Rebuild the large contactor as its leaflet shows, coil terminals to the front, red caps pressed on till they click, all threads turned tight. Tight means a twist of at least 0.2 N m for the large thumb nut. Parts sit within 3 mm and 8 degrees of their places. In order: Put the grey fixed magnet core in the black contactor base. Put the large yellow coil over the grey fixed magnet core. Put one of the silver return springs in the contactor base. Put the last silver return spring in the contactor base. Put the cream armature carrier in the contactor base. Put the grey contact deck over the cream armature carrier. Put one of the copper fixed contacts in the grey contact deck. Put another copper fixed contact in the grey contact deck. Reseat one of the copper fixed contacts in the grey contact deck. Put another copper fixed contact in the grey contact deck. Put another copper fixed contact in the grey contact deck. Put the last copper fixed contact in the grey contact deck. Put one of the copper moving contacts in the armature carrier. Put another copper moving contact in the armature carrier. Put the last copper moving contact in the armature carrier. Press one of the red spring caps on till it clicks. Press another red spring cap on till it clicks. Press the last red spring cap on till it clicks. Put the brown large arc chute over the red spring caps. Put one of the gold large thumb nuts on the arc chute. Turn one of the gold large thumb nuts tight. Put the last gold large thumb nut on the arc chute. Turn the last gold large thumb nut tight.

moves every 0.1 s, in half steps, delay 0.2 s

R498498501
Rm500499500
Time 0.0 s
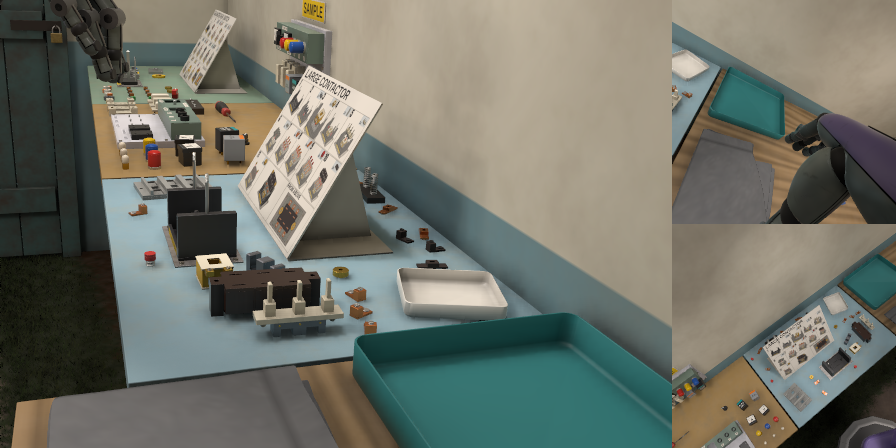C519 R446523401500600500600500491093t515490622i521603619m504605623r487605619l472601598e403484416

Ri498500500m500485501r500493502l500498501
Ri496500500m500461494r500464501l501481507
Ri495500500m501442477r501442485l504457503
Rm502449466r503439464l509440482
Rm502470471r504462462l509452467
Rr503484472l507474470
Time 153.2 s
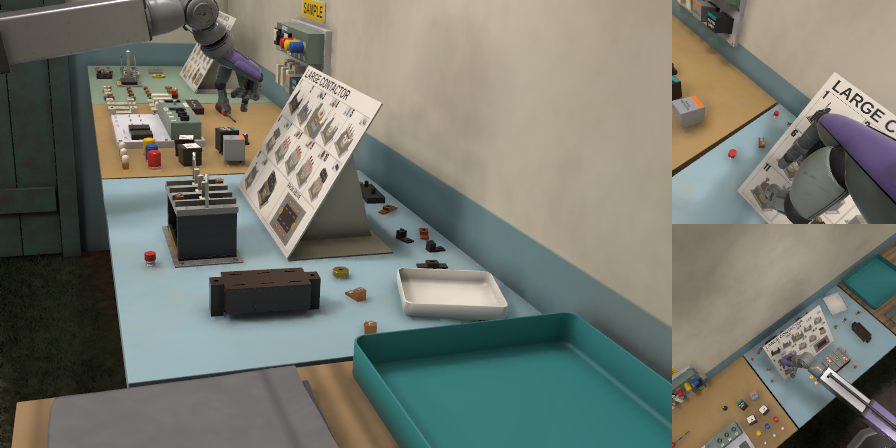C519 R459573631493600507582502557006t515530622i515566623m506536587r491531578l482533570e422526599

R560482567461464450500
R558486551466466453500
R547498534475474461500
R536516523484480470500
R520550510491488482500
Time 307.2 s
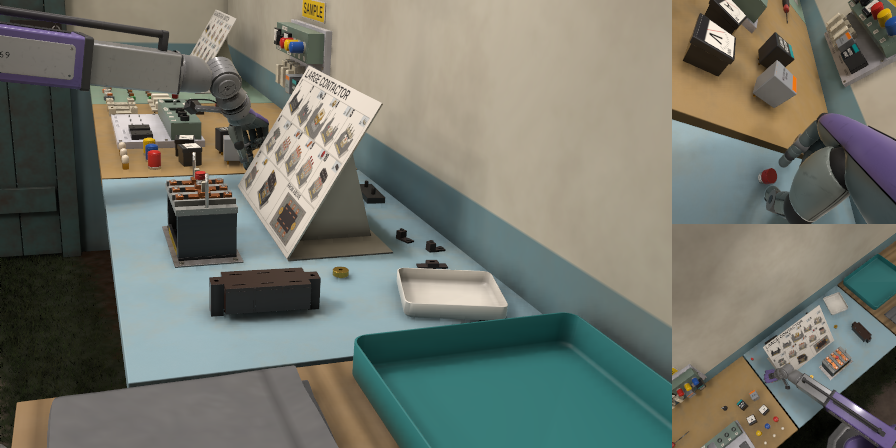C519 R460610653520598496518500598010t515527622i515568622m506536586r492532578l482532570e428557614

R501524502t500501500i500503500
R499514498t500504500i500500501
R499504498
Rt500504500
Rt500503500i500495499
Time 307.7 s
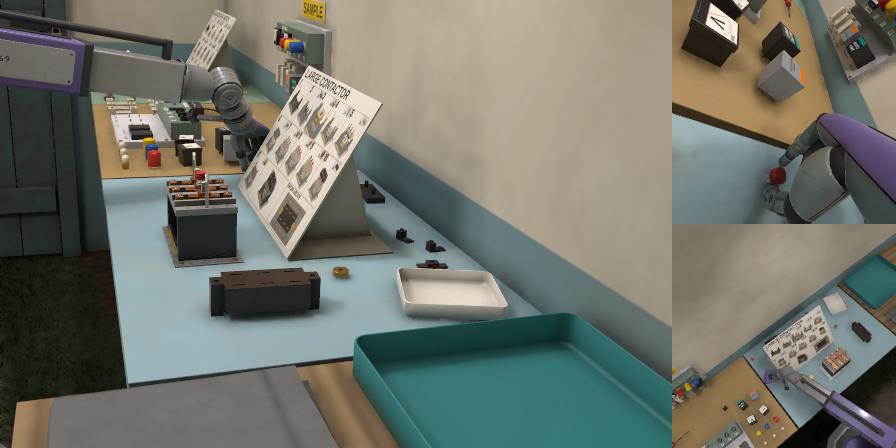C519 R461616654520598496519500598009t515529622i515570623m506536586r492532578l482532570e429561615

Rt500503500i501494499
Rt500503500i500496499
Rt500503500i500501500
Rt500501500i499505501
Rt500502499i500501500r500499499
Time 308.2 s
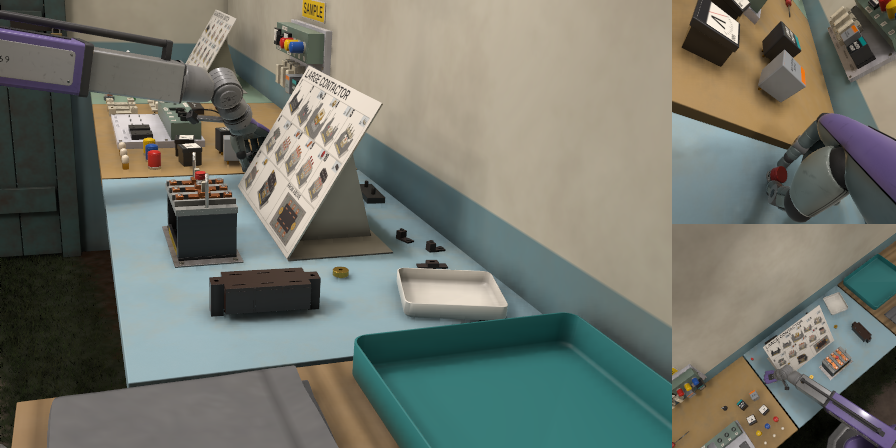C519 R461616654520598496519500598002t515533622i516564622m506536586r492532578l482532570e429561615

Rt501507497i501494499m500499496r500499496l501500497
Rt501511496i502489498m500498496l501499496
Rm500498496r500499496
Rm500498496r500499496l501499496
Rm500498496r500499496l501499496
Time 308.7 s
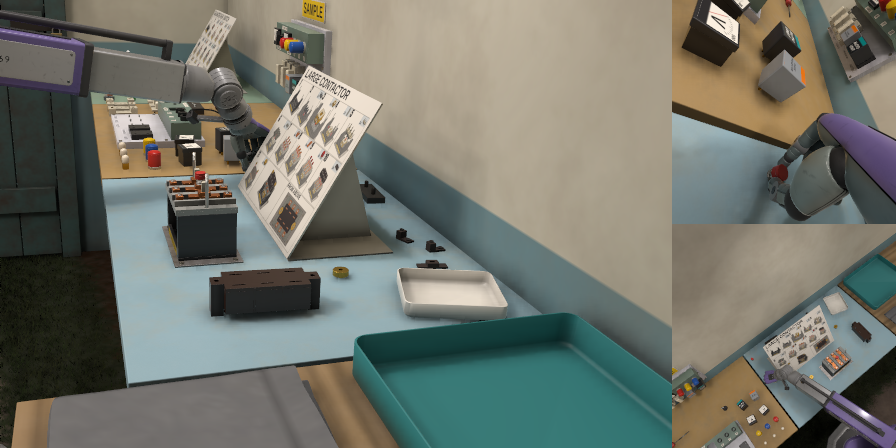C519 R461616654520598496519500598000t516537621i516565622m506535583r492531576l483532567e429561615

Rm500499496r500499496l501500496
Rm500499496r500499496l501500496
Rm500499496r500499496l501500496
Rm500499496r500499496
Rm500499496r500499496l500500497
R499488498m500499496r500500496
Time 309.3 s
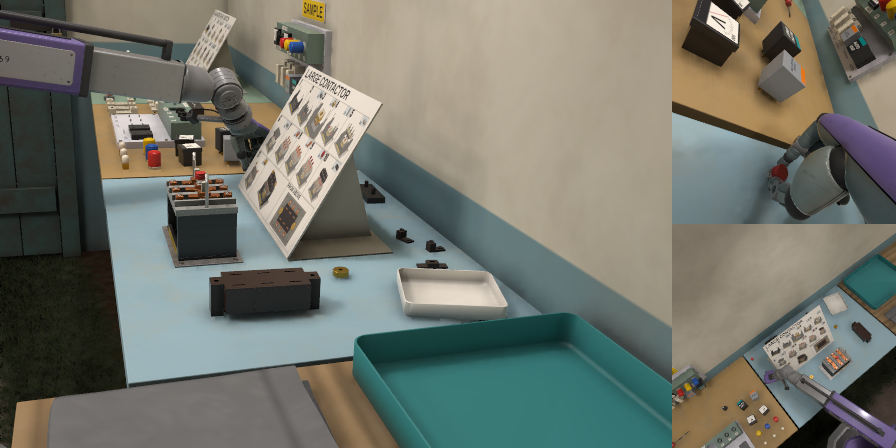C519 R461616654520598496519500598000t516537621i516565622m506532576r492529569l484531559e429561615

R499470498
R499444488m500500497r500500497
R496422472502502499500
R495408451
R494408437500502500500
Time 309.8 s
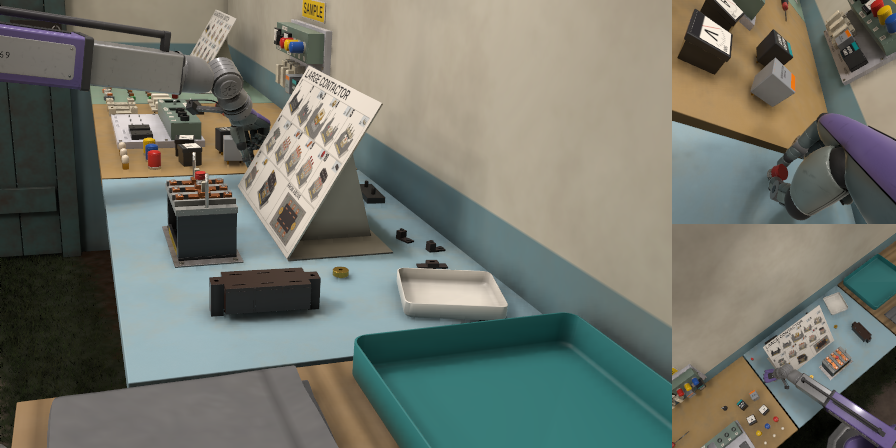C519 R461606652521598496519500598000t516537621i516565622m507532571r492528565l483531557e428553613

R494424421
R492454402498504501500
R490474383
R490480373500504500500
R490478371500504500500
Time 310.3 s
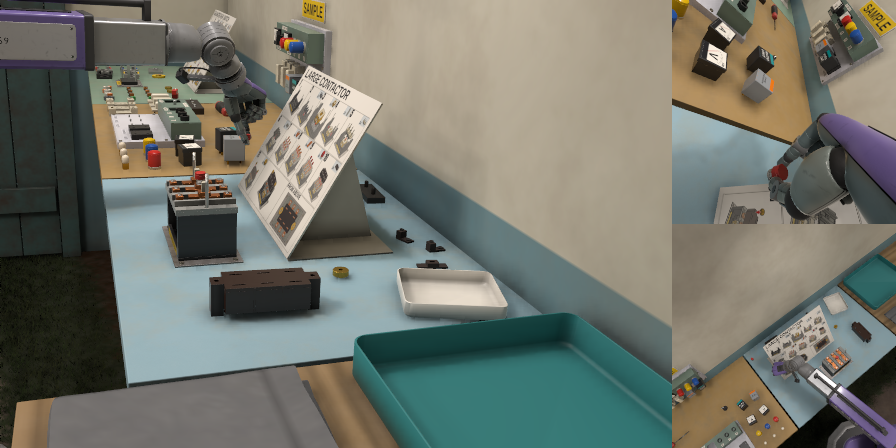C519 R460591634521598496521500598000t516537621i516565622m507532570r492528565l483531557e425541599

R489478369498504501500
R489478369498504501500
R490478371498504501500
R489476369498504501500
R489476369498504501500
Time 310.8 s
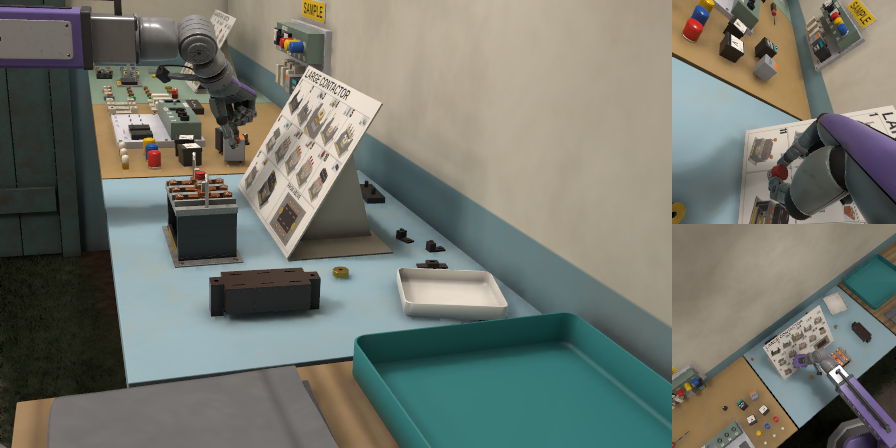C519 R457586600520598496525499597000t516537621i516565622m507532570r492528565l483531557e419536568

R490476371497504500500
R490478371497504500500t502508497i500491498m500501499r500501498
R489478369498504501500
R489478369498504501500
R490476373498504501500
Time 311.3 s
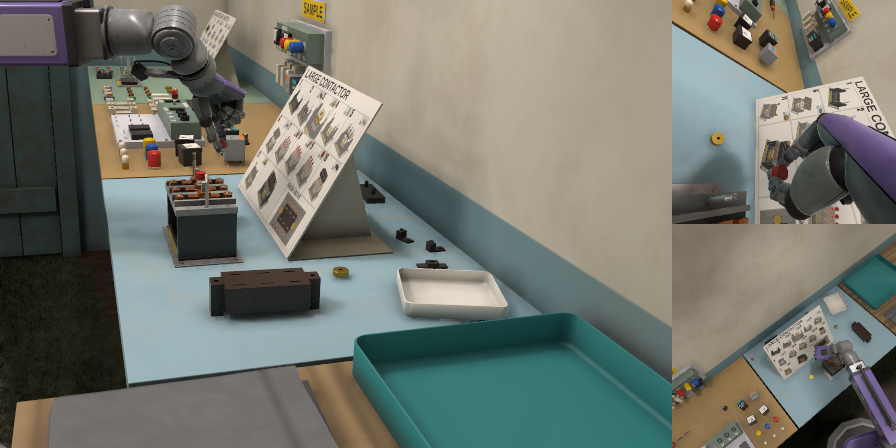C519 R455580568520598495528499596000t516537621i515564622m507532570r492529564l483531556e416532543

R490476383498504501500
R494484401498504501500
R494500424
R496522452
R498542478
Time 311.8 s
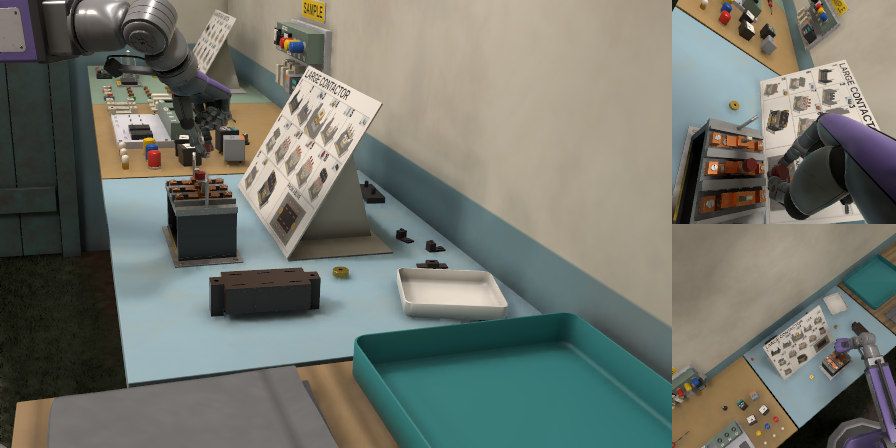C519 R453576544520598494531499595000t517537621i515564622m507533570r492529564l483531556e414528525

R499540496
R498524501
hold
hold
hold
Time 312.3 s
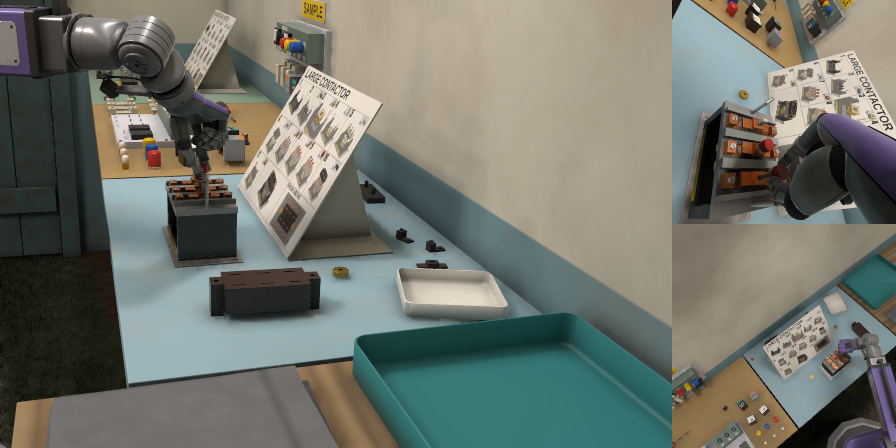C519 R453583540519598493531500595000t517537621i515564622m507533570r492529564l483531556e414534521

R502500499498502501500t500508497
R504502499497502502500
R504504499
R500506500
R497510500
R497510500
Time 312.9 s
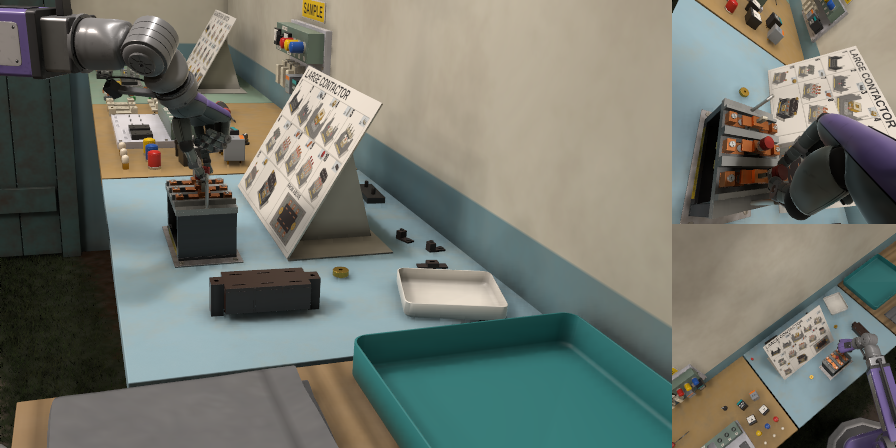C519 R454584540518598492532502595000t516537621i515564622m507533570r492529564l483531556e415534521

R499510498
R499510498
R499510498
R499510498
R499508498
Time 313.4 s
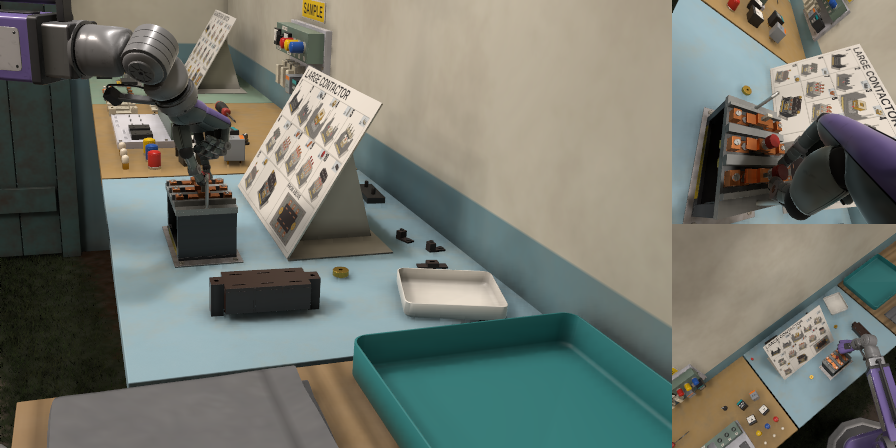C519 R453587540518598492532502595000t516537621i515565622m507533570r492529564l483531556e415536522

hold
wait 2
Rt501515494i503483495m500500502r499500499l501500502
R499500498t502524488i505472490
R499504498t503525488m500500501l501500501
R499506498t503525487l500500501
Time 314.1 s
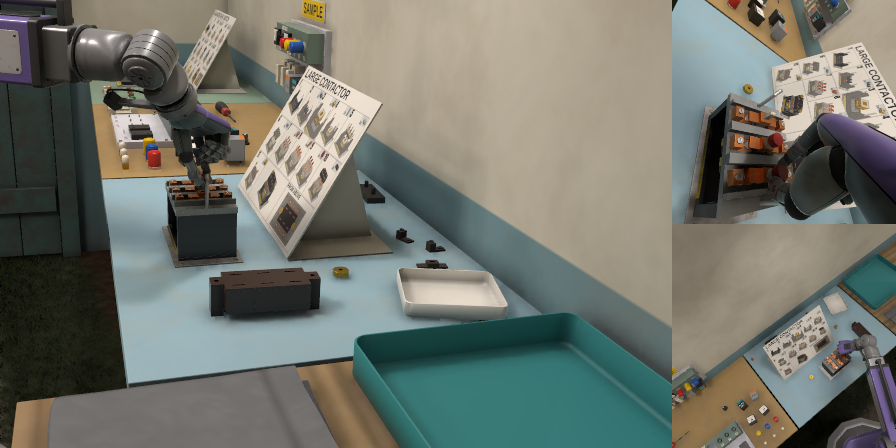C519 R453588540518598492532502595000t516537621i516564622m507533570r492529564l483531557e415538521

R499506498m500500499
R499508498i505473490
R500510500t503524488l501500500
R500510500
hold
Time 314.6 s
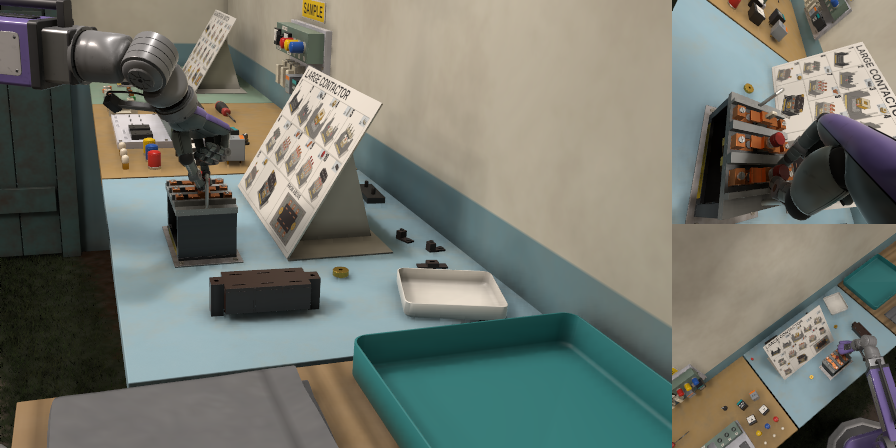C519 R453589540518598492532502595000t515539620i516564622m507533570r492529565l483530557e415539522

hold
R500504497
R500500497
R499498498
R499496498
hold
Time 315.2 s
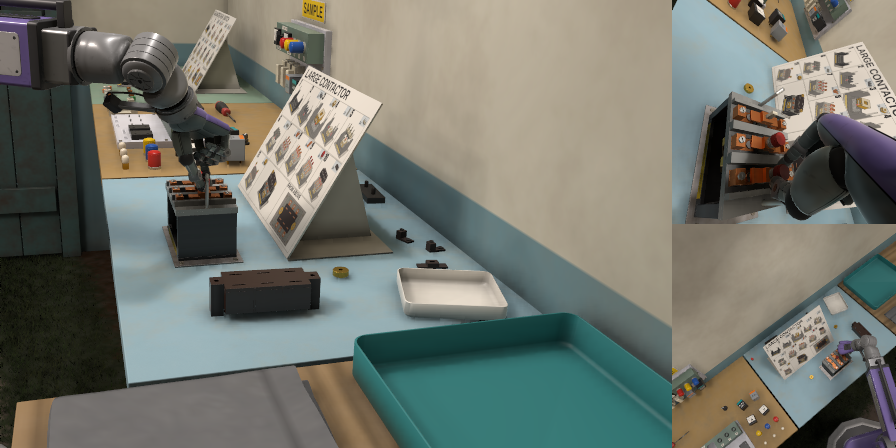C519 R453589540518598492532502595000t515538620i516564622m507532570r492529564l483530557e415538521

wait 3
R499496498
hold
hold
Rt503519491i504479493
Rt501506498i501493499r500500499
Rt500499500i500501500r500500499l500500499
Rr499500500l499500500
Rr499500500l500500501
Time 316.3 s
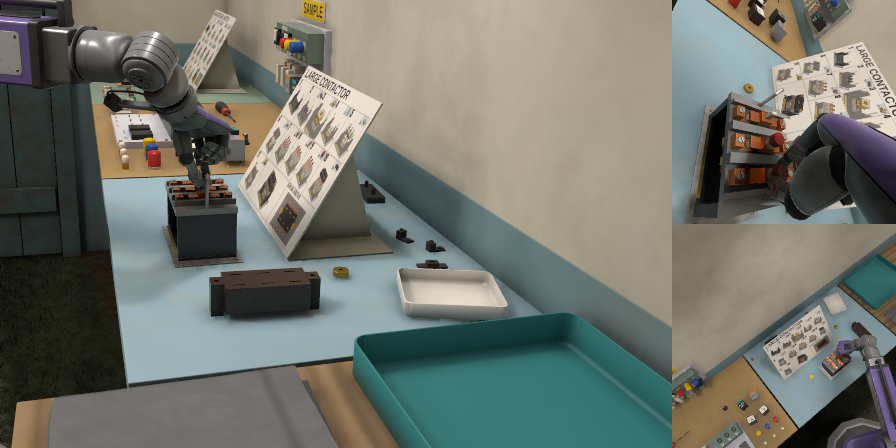C519 R454589540518598492532502595000t516537621i516565623m507532570r492529564l483530556e415538521

Rt500500499i500501500r500500501l501500501
Rt500498500i500503500r501500500l501500500
Ri500503499
hold
Rt500497500i500501500m500500504r500500503l500500504
Rt499493501i499502501m500500507r499501507l500501508
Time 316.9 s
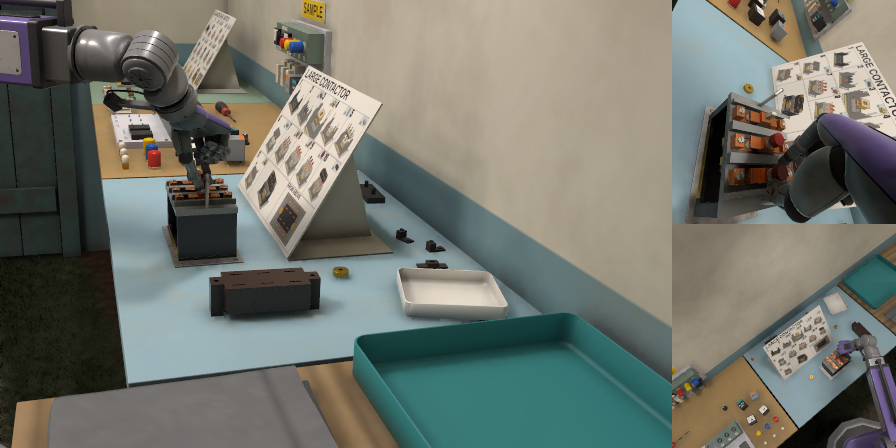C519 R453589540518598492532502595001t516534621i516568622m507532570r492529565l483530556e415538521

Rm500502511r499501505l500500506
R500500503m500503507r499500503l500501509
Rt500498500i500499500m500502505r500501503l500501506
Ri500498500m500501503r500501503l500501505
R499498498t500499500m500501503r500501503l500502504
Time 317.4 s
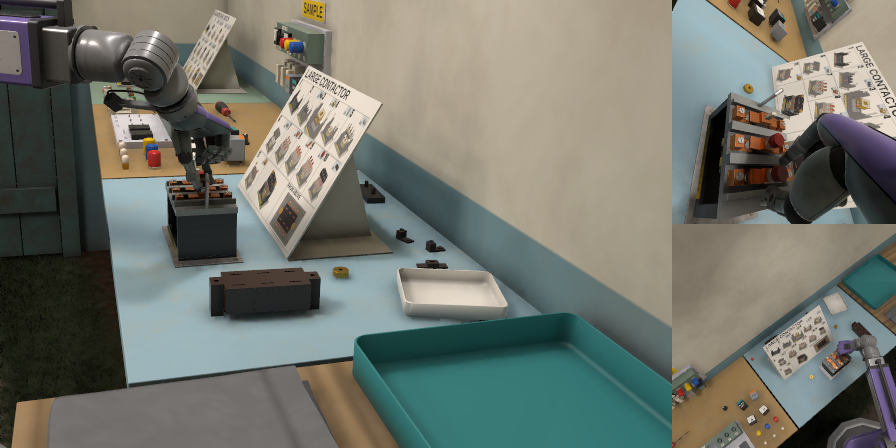C519 R454589540518598492532502595010t515528622i515570623m507534581r492529572l482531565e415538522

Rm499502505r500501503l501501502
Rr500501503l501501502
R499486498l501501502
R499460498m500500501
R497436500l500500501
R500420503
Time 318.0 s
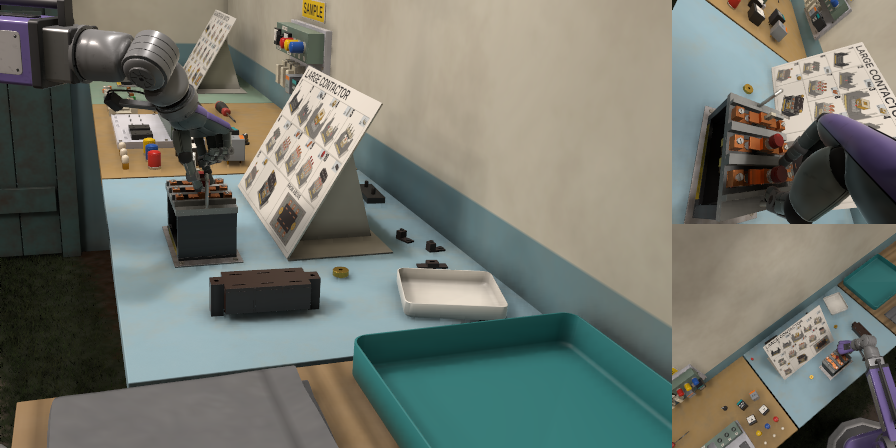C519 R454587540518598492532502595011t515527622i515568623m506537587r492532578l482532570e415536522

R507428522501508504500
R523448553503518508500
R538466584506530511500
R547468606507536512500
R550462616510540513500
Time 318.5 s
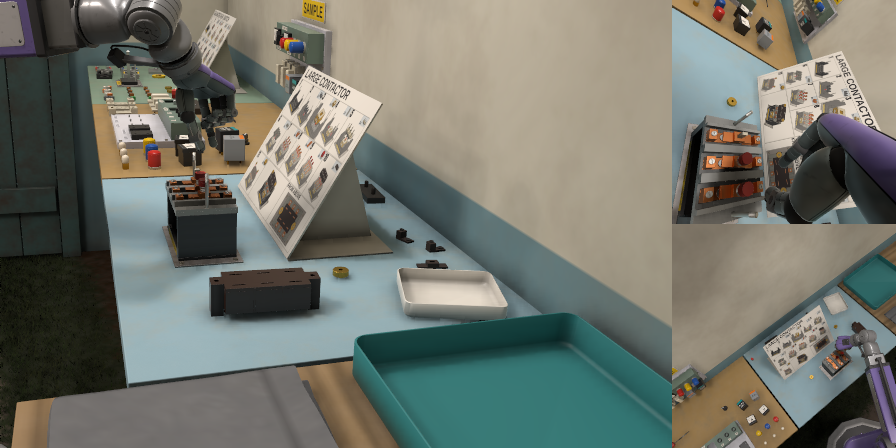C519 R456572547514599492539502592011t515527622i515568623m506536587r492532578l482532571e418524530

R551460620511542511500
R549460619511542511500
R549460619513542510500
R549460619515542509500
R548460617515542509500
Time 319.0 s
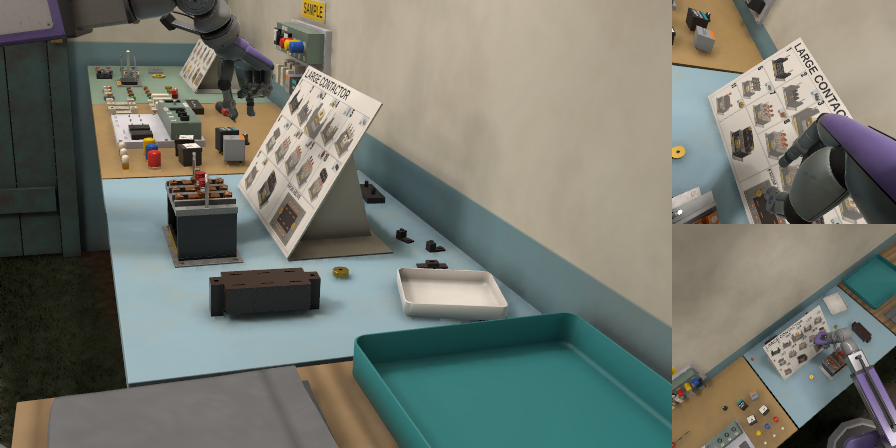C519 R468563576500600496568502573011t515527622i515568623m506536587r492532578l482532571e428516555

R549460619515542509500
R550460616515542506500
R550460616516542505500
R548458617518542504500
R548460617517544502500
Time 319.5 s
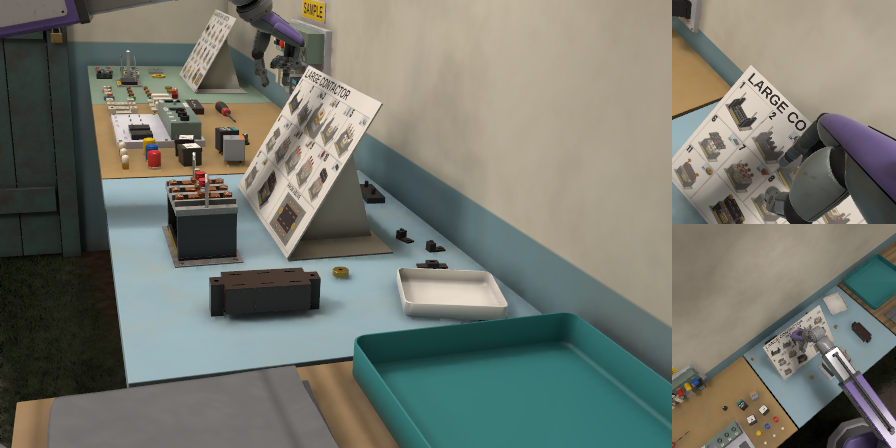C519 R479555603493600507588502548011t515527622i515568623m506536587r492532578l482532571e436510575

R547462616517544502500
R547468618518542501500
R548478620517542499500
R547498616516542498500
R541522605516538498500
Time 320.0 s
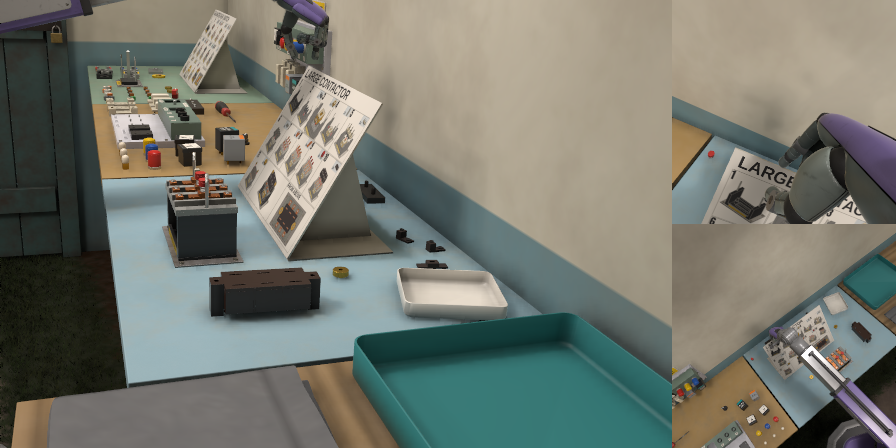C519 R492545633496597523599501514011t515527622i515568623m506536587r492532578l482532571e445503603

R537550596515536496500
R536572591515534496500
R532584584512530496500
R526586566510524497500
R515596539508516497500
